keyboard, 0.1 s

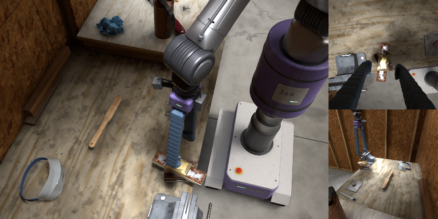R 51 922 483, 0 100 0, 48 0 88, 80. Camera 1139, 0 83 56, 100 0 0

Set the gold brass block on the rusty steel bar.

esc
